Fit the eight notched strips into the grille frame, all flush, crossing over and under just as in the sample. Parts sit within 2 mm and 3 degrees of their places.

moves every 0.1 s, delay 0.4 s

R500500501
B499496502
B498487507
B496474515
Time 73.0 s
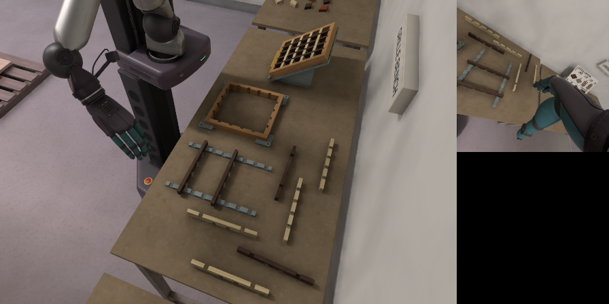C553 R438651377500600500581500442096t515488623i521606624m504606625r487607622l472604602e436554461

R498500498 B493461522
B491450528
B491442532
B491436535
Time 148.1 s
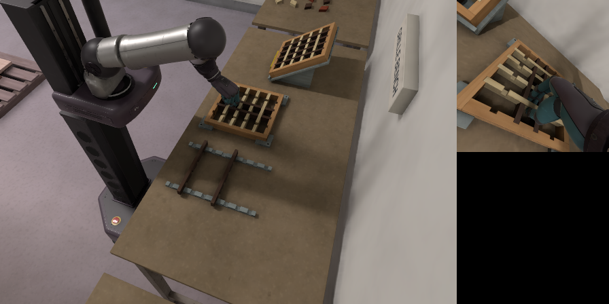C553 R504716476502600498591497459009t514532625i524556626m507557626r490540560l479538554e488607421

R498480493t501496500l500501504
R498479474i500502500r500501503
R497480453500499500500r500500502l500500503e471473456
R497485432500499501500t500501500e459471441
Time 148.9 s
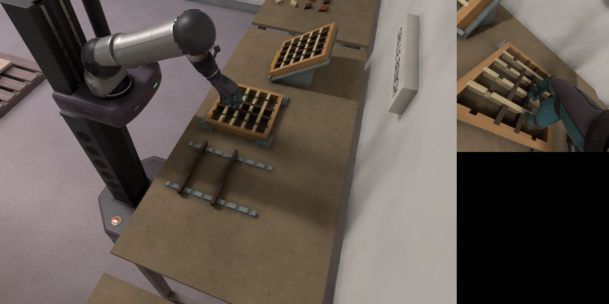C553 R504707463502600498592497460033t515523624i524571625m507571626r490541565l479539559e478596408

R495498416500499500500e434480461
R495500415500499501500e436483469
R495501416501499501500e441487475
R496502423e450492481
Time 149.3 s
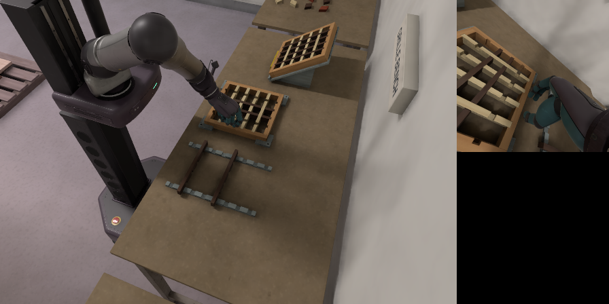C553 R502705435501600499592499461033t515523624i524571625m507571625r490540566l479539560e457587389

R496503431500499500500e461497485
R497505445500499500500e473502488
R497506458e482505489
R498505476500499500500
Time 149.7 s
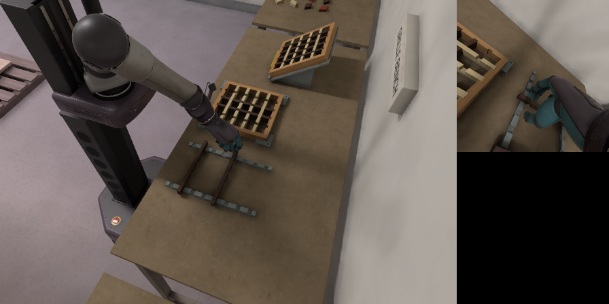C553 R501705406500600500593500462033t515523624i524571625m507571625r490540566l479539560e436582380

hold
hold
hold
hold
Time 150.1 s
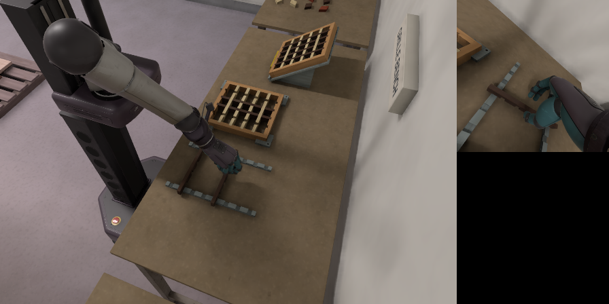C553 R499707390500600500593500463033t515523624i524571625m507571625r490540566l479539560e428583376

hold
hold
R500500502
hold
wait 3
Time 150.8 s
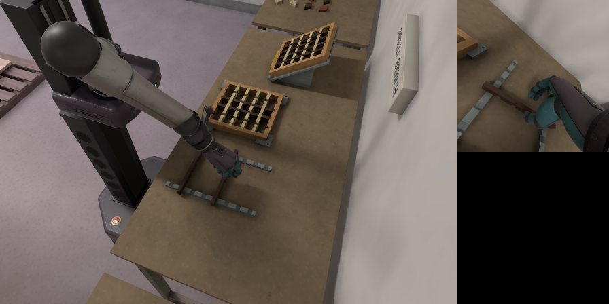C553 R500708389500600500593500464033t515523624i524571625m507571625r490540566l479539560e428583376

R499508500t500505500i500496500m500496500
R499516500
R499521500t500505500i500496500m500496500
R499518500t500504500i500495500m500496500
R499512500t500504500m500496500
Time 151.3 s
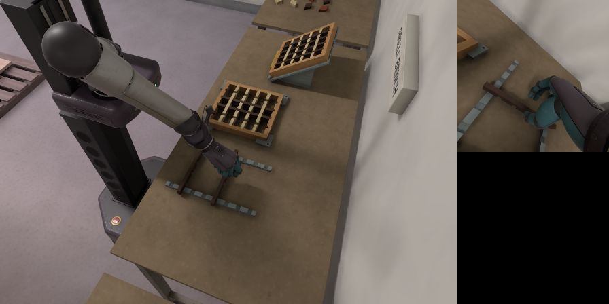C553 R500708389500600500593500464032t515523624i524571625m507571625r490540566l479539560e428583375

Rt500504500i500495500m500496500
Rt500504500i500495500m500496500
Rt500504500i500495500m500496500
Rt499504500i500495500m500496500
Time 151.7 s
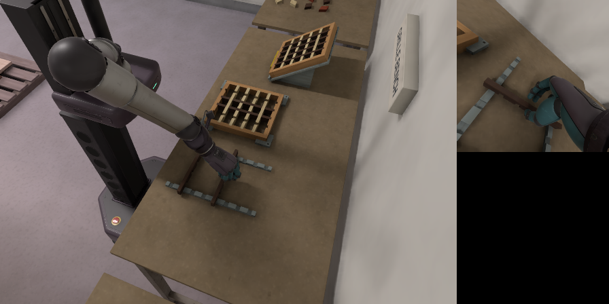C553 R500714389500600500593500464020t515530624i524565625m507565625r490540566l479539560e430590371

Rt499502500i500495500m500496500
Rt500499500i499500500m500496501
Rm500495500
Rt500507498i499497499m499499499
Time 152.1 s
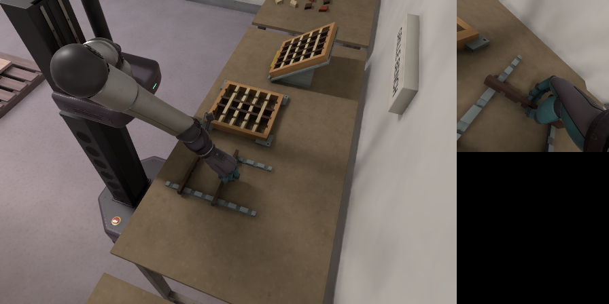C553 R500715389500600500593500464011t516534625i524559625m507560625r490540566l479539560e430591371

Rt501515496i499493498m499497498r500500497l500500498
Rt502521493i499490497m499495496l501500497
Rm500493496
Rl501500498
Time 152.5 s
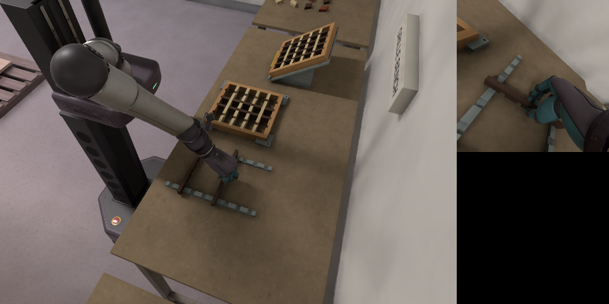C553 R500715389500600500593500464011t515532625i523558626m507556626r490540566l479539560e430591371

Rl501499498
hold
Ri498490497l501499498
Ri498490496
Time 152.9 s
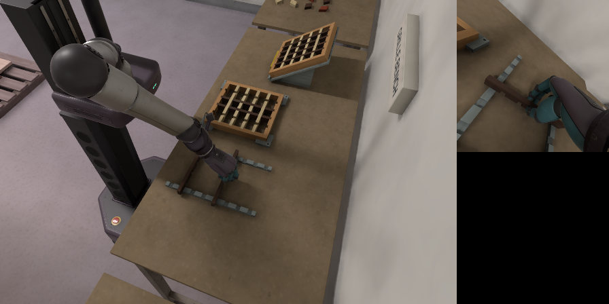C553 R500715389500600500593500464007t515535624i524557626m507557625r490540563l479539556e430591371

hold
hold
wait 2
R500488501
R500477503500499500500
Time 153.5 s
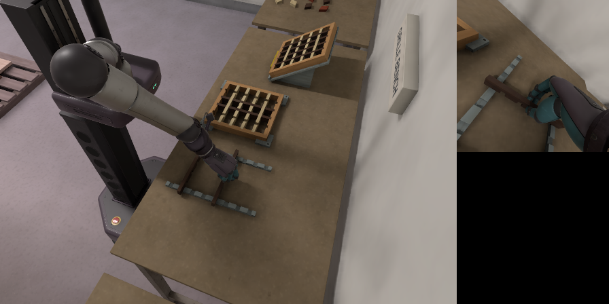C553 R500715389500600500593500464007t515535624i524557625m507557625r491540563l480538555e430591371

R502467514500491499500e491469520
R504467528501481499500e490471520
R507474545502469499500e495481515
R511482557502461499500e503490510
R512490565502456499500
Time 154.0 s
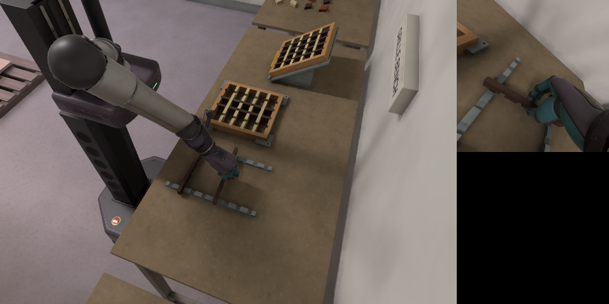C553 R500709390500600500594500466007t515535624i524557625m507558625r491540563l480538555e429585375

R513493566503454499500
R513496567503454500500
R513498566503454500500
R513501567503454500500
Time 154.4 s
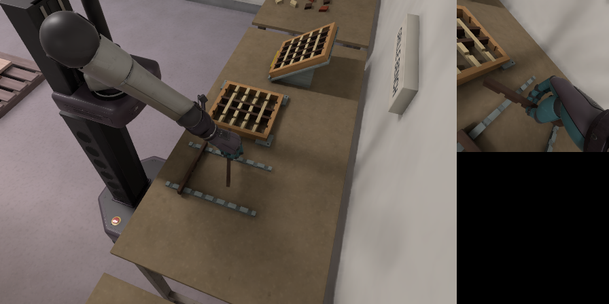C553 R504702408501600502600499507007t515535624i524557625m507558625r491540563l480538555e429580379

R512502565503454500500
R511504560503458501500
R510505552502464501500e545518517
R508508542502472501500e539518516
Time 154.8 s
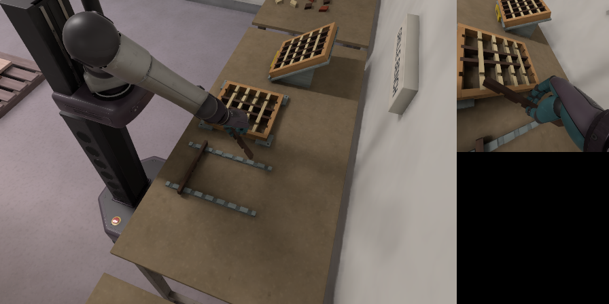C553 R509701431499600505582498558007t515535624i524557625m507558625r491540563l480538555e440582381

R506509532501479500500
R503507519501487500500
hold
hold
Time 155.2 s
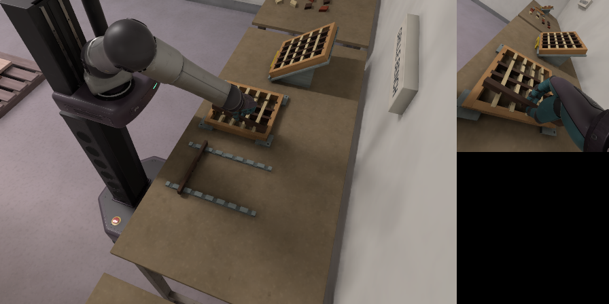C553 R513703449495600506548497588007t515535624i524557625m507558625r491540563l480538555e456588386

hold
hold
R499500500
R498500499502501500500
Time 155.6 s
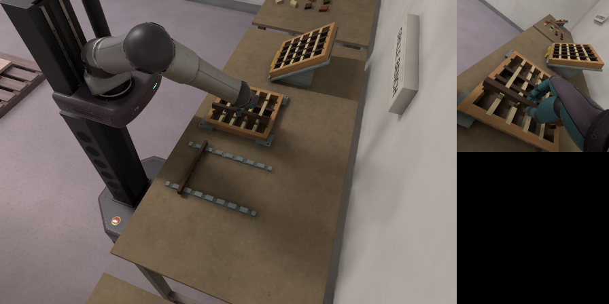C553 R514705454494600506537497593007t515535624i524557625m507558625r491540563l480538555e460591388

R497501498504503500500
R496502497505504500500
R497504498
R498505499
R499507500
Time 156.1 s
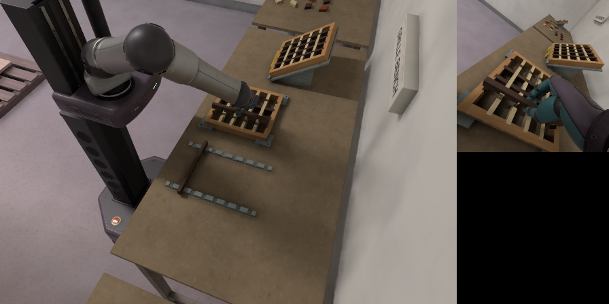C553 R514705454494600507538496592007t515535624i524557625m507558625r491540563l480538555e460592387

R499510500
R499513500
R500512500
R502508499
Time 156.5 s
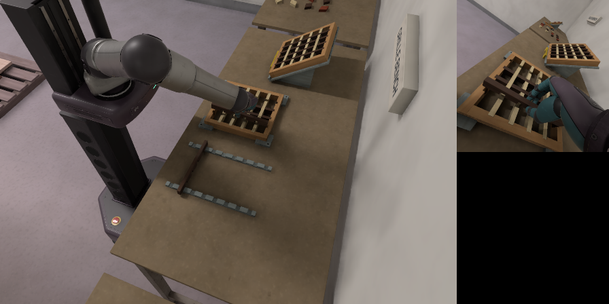C553 R513707454495599511541492591007t515535624i524557625m507558625r491540563l480538555e459595384

R502504499500500499500
R501502499499500498500
R500502499498500496500
R499504500497500494500
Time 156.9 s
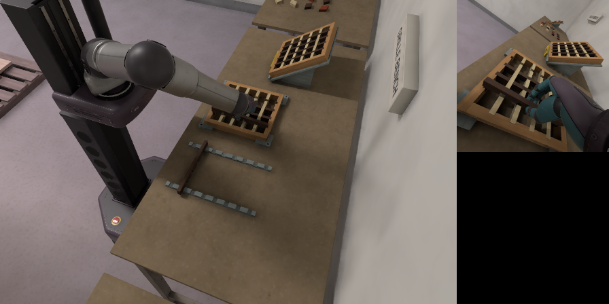C553 R513711454494599511541492591007t515535624i524557625m507558625r491540563l480538555e461599383

R498506500498500494500
R497507501
R497507500
R497507500
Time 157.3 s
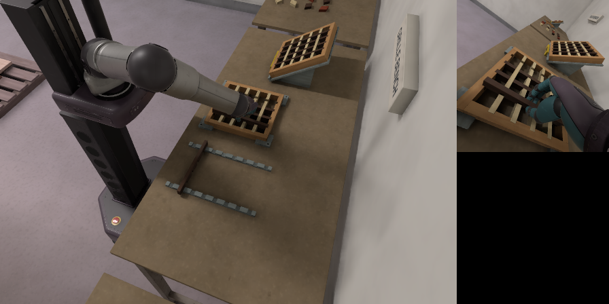C553 R514712454497599510540492591007t515535624i524557625m507558625r491540563l480538555e461599383

R498505500
hold
hold
R498500500t502513495i498493497m499494497l499500500
